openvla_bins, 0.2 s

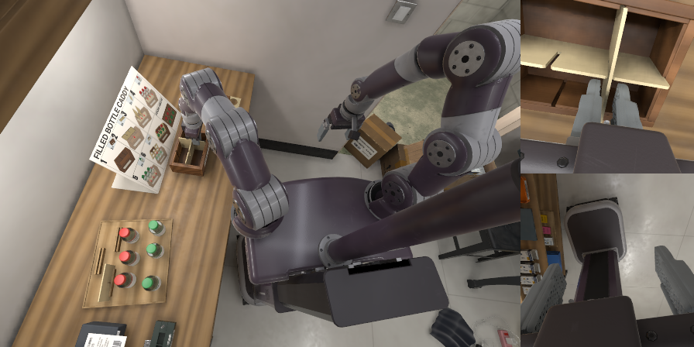R 257 -131 855, -12 42 90, 98 -7 16, 94. L -272 -144 1056, -12 42 90, 11 -90 43, 16. Base. Camera 1019, 12 -42 -90

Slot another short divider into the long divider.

128 128 128 128 128 128 255 128 125 105 127 133 139 43 128 128 128
